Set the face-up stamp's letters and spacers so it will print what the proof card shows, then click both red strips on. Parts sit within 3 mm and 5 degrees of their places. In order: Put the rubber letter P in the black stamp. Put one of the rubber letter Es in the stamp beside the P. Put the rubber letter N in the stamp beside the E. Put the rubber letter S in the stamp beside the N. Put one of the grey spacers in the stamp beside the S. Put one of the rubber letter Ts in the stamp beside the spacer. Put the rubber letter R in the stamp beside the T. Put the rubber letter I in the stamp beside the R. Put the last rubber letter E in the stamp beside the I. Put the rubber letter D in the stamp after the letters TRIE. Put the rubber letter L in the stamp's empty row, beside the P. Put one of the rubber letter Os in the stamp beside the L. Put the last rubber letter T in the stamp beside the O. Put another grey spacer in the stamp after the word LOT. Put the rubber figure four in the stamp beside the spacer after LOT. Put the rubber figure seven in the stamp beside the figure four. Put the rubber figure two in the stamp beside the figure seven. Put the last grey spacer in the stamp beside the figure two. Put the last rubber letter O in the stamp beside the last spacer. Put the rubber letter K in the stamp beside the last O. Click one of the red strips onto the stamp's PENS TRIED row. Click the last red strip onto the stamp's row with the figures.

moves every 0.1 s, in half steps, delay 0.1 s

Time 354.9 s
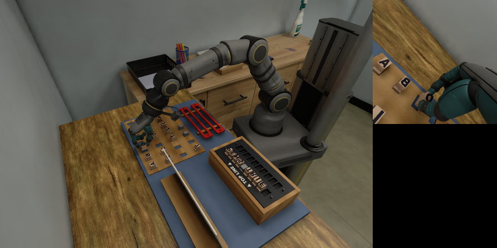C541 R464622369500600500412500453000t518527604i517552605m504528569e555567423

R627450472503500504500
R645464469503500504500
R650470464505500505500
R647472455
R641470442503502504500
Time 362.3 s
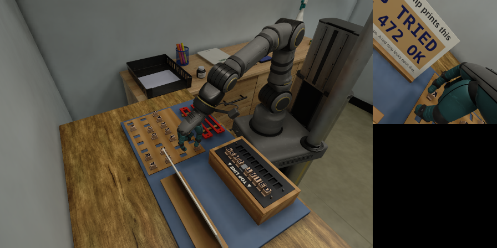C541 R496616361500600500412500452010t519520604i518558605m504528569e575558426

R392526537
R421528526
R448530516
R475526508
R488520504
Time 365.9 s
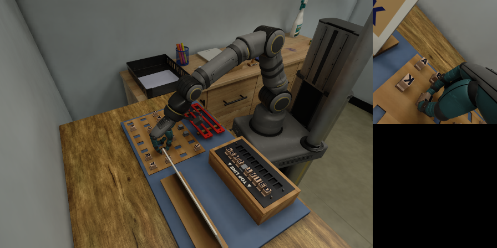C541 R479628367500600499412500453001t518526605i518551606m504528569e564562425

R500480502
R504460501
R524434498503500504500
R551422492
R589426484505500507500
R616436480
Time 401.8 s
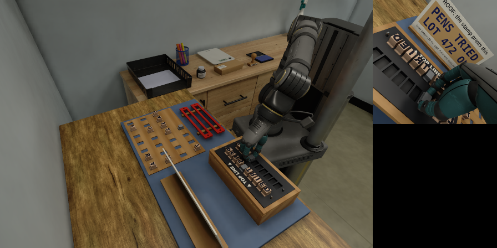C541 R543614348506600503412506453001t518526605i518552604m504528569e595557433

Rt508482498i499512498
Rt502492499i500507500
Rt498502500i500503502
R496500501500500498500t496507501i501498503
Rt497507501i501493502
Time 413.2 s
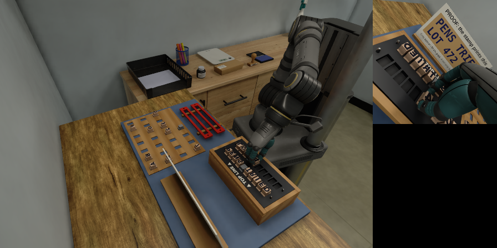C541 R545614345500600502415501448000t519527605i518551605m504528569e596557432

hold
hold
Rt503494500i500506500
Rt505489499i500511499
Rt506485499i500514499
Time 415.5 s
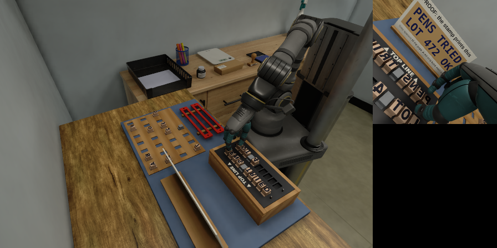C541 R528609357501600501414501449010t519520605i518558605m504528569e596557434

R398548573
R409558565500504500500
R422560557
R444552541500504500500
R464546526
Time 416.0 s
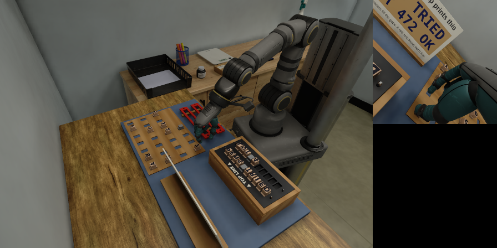C541 R510618369501600500413501451010t519520605i518558605m504528569e590557433

R482534513
R493522505
R496512503
hold
hold
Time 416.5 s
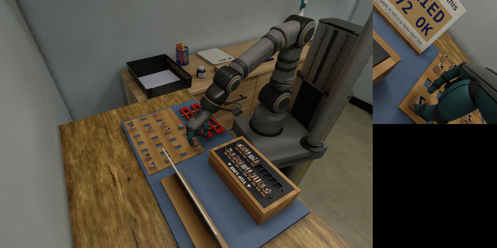C541 R507624372500600500413500452010t519520605i518558605m504528569e589557432

hold
hold
R500516502
R500528502
R501530504
R498520502
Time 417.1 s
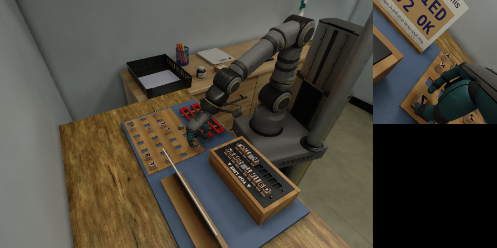C541 R507626372500600500412500452010t519520605i518558605m504528569e588557431

hold
hold
hold
hold
Rt499507500i500493500
hold
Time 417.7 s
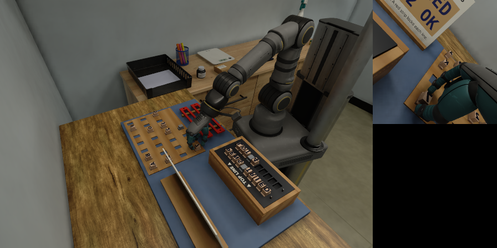C541 R507628372500600500413500452009t519521605i518557606m504528569e588557431

hold
hold
Rt500502500
Rt501503500i500497499
Rt501504499
Rt501505499i501496498
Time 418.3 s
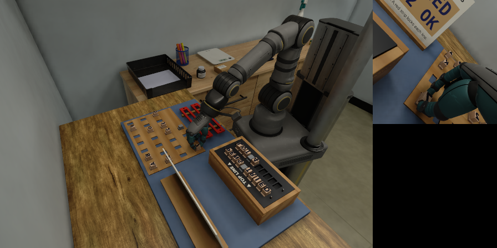C541 R507628372500600500413500452001t519526605i518552606m504528569e588557431

Rt501505498i501495498
Rt500505498
hold
hold
hold
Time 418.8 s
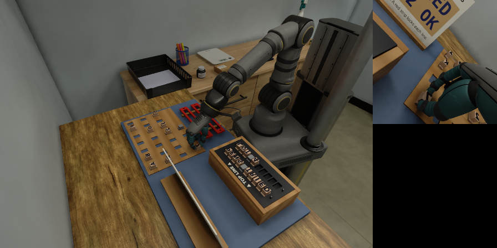C541 R507628372500600500413500452001t519527604i519551605m504528569e588557431

R500482500
R502462500
R511432492501500504500
R526414482
R549404462503500508500
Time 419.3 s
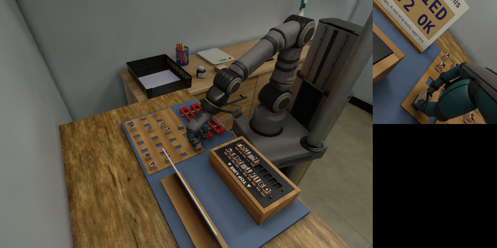C541 R507622371499600500412500452001t519527604i519551605m504528569e590557433

R571408447503500508500
R587420434505502507500
R598436426505502507500
R605460419505502507500
R608478416505500507500
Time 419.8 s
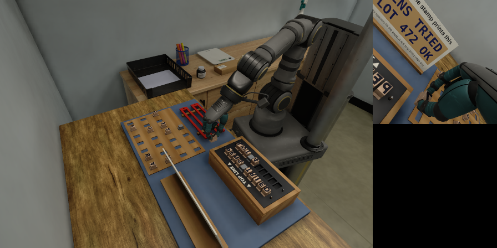C541 R522606360494600503412497452001t519527604i519551605m504528569e597557434

R612492414505500505500
R610498416503500506500
R601506424503500506500
R585514436503500508500
R556524457503500508500
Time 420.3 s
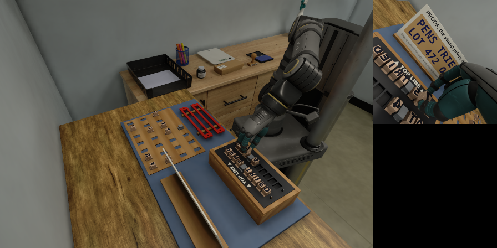C541 R543605344489599506412494452001t519527604i519551605m504528569e594557430

R531530477503500508500
R511526492
R502520500
hold
hold
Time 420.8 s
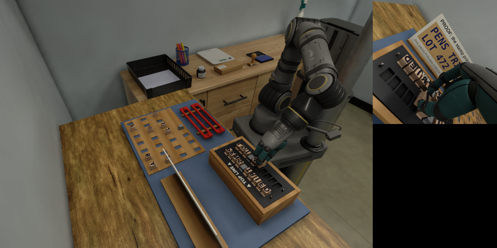C541 R548609340485599508413491452001t519527604i519551605m504528569e592557428

hold
hold
R495506505502502498500
R493510507503506495500
R493512507
R497510505
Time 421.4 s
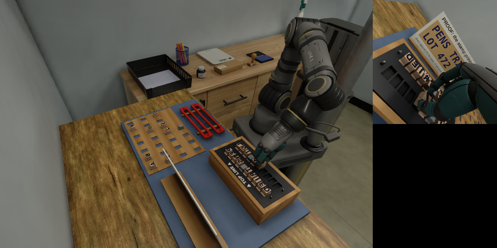C541 R548611341487599509412492453001t519527604i519551605m504528569e591557428

R500506502
R502504500500500498500
R498504500496500490500
R494504503491500483500
R491508505486500478500
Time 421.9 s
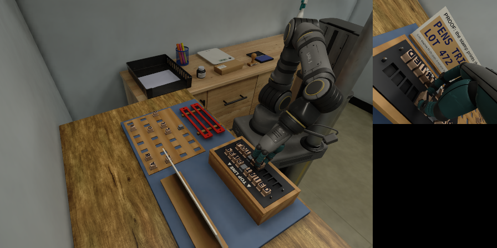C541 R548612341489599510411494454000t519527604i519551605m504528569e590557427

R491510507484500478500
R493510505489500483500
R494506503
Rt500500501i497499500
R496500503498500498500i496499500
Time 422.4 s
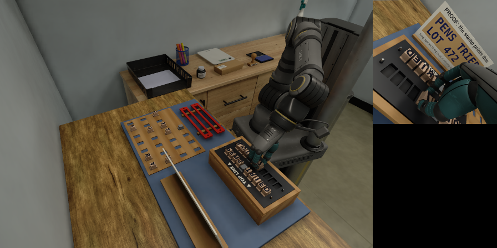C541 R547614341501600502411502455000t519527604i519552605m504528569e592557429

Rt500500501i496498500
R498500502i497497500
Rt500503500i500496500
Rt501505499i503496500
hold
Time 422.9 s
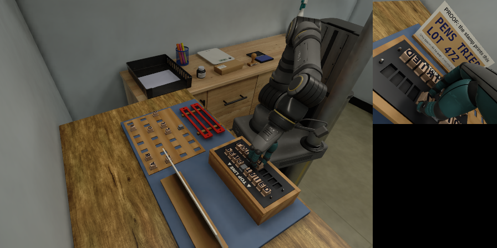C541 R547614341501600501411502455002t518525606i515551606m505528569e593557429

hold
R500500502t500501499i501500498
Rt499501498i500502498
Rt499502497i500504498
R498500500i500500498
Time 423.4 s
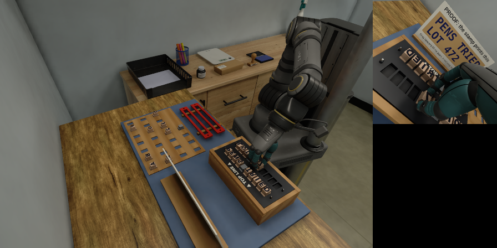C541 R547614341501600501411502455002t519526605i518553605m505528569e593557429

Rt499502498i500497499
Rt499501500i499493500
Rt499501502i499490500
Rt502500500i500505499
Rt505500499i500512498
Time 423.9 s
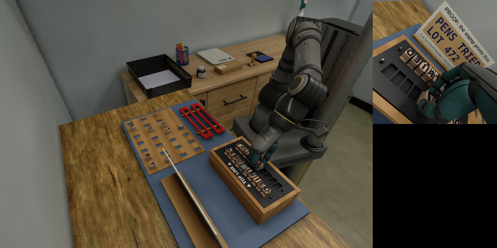C541 R547614341501600501411502455001t518525604i517551605m505528569e592557429

Rt508501497i501512499
Rt509501496i501510498
Rt502500499i501501500
Rt497500501i500498500
Rt495499502i500495501
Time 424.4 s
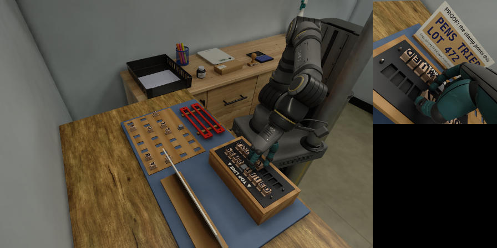C541 R547614341501600501411502455006t526526601i518562603m505528569e593557429

Ri500495501
Rt498499501i500497501
Rt498497501i500499501
Rt498496502
Rt498496501
hold
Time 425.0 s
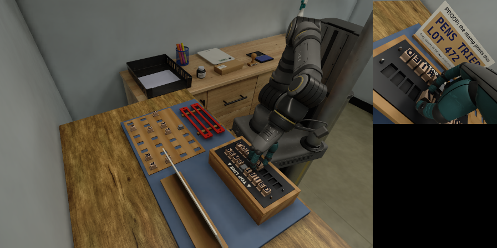C541 R547614341501600501411502455008t520522604i518557605m505528569e592557429

Rt499498500
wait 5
R498496500
R498494498
hold
hold
hold
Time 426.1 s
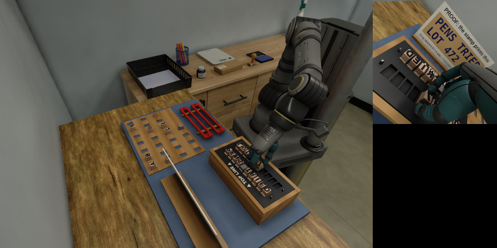C541 R547614341501600501411502455010t519520604i518557605m505528569e592557429

hold
Rt500506500i499494500
hold
hold
hold
Rt499503500
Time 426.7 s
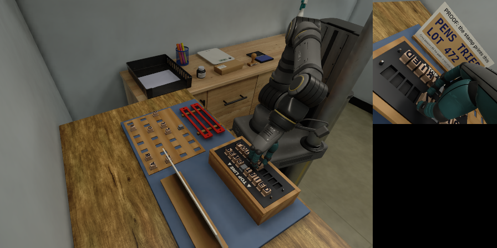C541 R547613341501600501411502455002t519525604i517552605m505528569e592557429

Rt499504501i501497501
Rt498505500
Rt498505500i501495501
Rt498506499i500495499
Rt499506498i499495498
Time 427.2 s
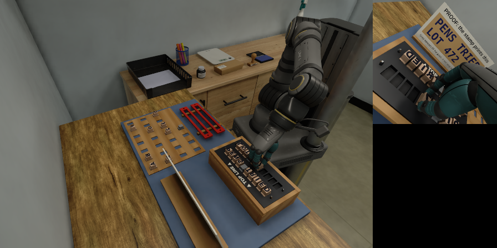C541 R547613341501600501411502455001t518526606i519551607m505528569e592557429

Rt501506497i499499498
Rt502507495i498502498
hold
hold
R500496502496500513500t500497503i501495500
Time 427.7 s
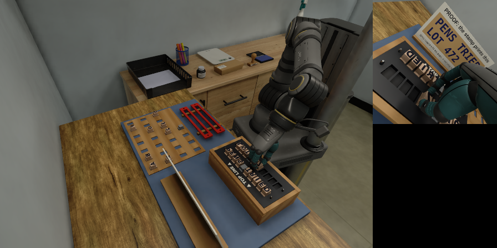C541 R547614341502600501411502455000t519529602i517554605m505528569e592557429

R503496504490498526500t500494504i502492500
R503498504490498526500t502495504i502489500
Rt503497502i501490499
R500504502t504499501i499493498
Rt504500500i498497497
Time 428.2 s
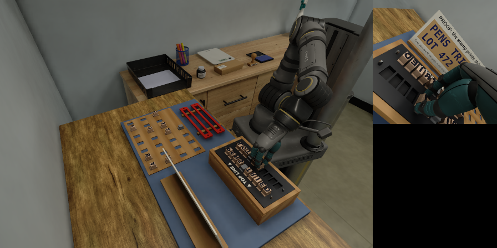C541 R547613341489599497412489454004t521521607i520547606m505528569e597557431

Rt502500500i496506499
R500504502t499501500i495512499
Rt495501500i495511498
Rt492500500i499504500
Rt491500500i502497501
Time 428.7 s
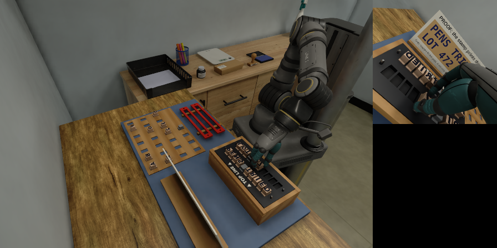C541 R548614341489599497412489454007t520523607i514558604m505528569e597557431

Rt492500500i504494501
Rt499490500i503501500
Rt505480498
Rt511477496
Rt515484495
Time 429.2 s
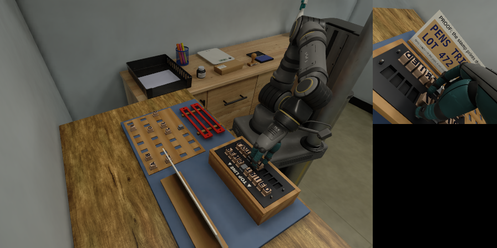C541 R548614341489599497412489454019t520511606i518557605m505528569e597557431

Rt514493495
Rt500500499
Rt492510502
Rt489514503
Rt493514502
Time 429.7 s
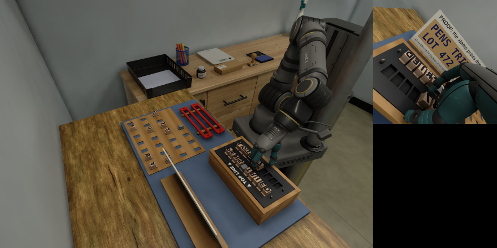C541 R548614341489599497412489454021t523509604i518558605m505528569e597557431

Rt495514500
Rt493521497
Rt492528494
Rt492534490
Rt494538487
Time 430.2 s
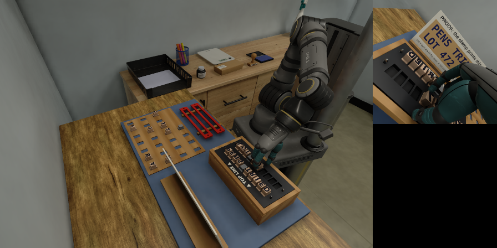C541 R549614341490599497412489454016t517514605i518558605m505528569e597557431

Rt497540484
Rt500541482i500499501
Rt503543480i500498501
R484496500500500500500t504543479i500496501
R484492499501498496500t505540479i499492499
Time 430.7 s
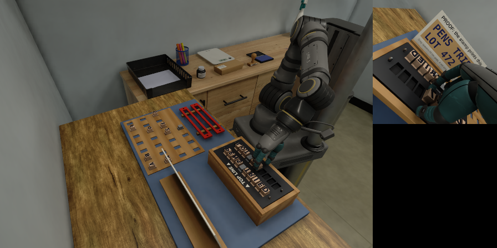C541 R549614341490599497412490454012t517521604i518563607m505528569e597557431

R484490499504496489500t504538481i499487498
R484486499506494485500t503534485
R486482498505496483500t503530489i499486498
R488476500t502525492
R498476500503498493500t503494502
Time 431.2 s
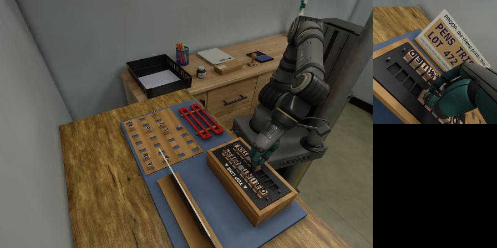C541 R547612341499600500412499452000t520541599i518561607m505528569e594557430

R500480502t503479504
Rt501466502
Rt502466500i500495499
Rt497485501
Rt497504502
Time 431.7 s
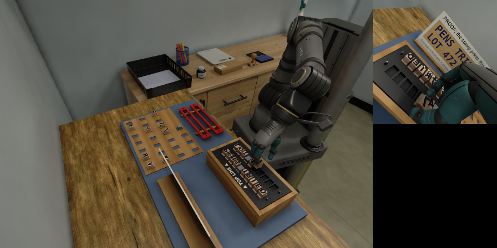C541 R548609341500600501413500451021t523506603i517550605m505528569e594557430

Rt497513502
Rt498512501
Rt500501500i500504500
Rt500504499i501506500
Rt500502500i501507500
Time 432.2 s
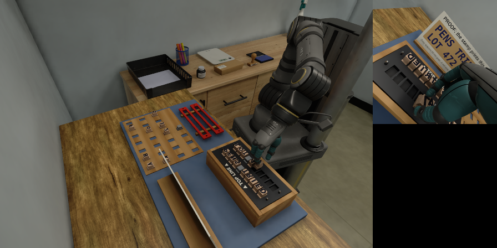C541 R548609341500600501413500451011t519517605i517553605m505528569e594557430

hold
hold
Rt500501500
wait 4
R493498497512494496500
R491494491523488492500
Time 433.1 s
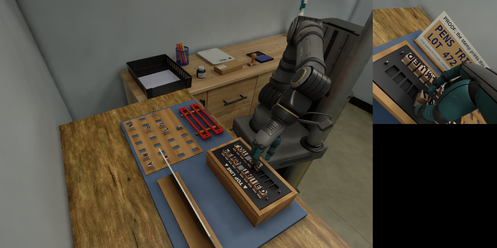C541 R548609341500600501413500451010t519520605i518557605m505528569e594557430

R488494486533484489500
R487496484537482488500
R490498485535484489500
R490502489529486491500
R493510495519490493500
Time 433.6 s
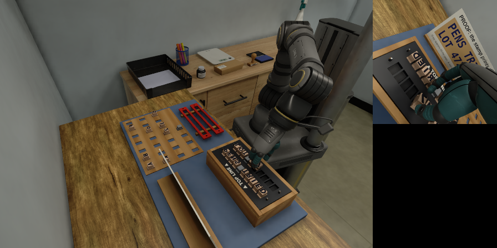C541 R546609339505597524419518444010t519520605i518557605m505528569e580558421

R496516503
R499518506
R501518508502500500500
hold
hold
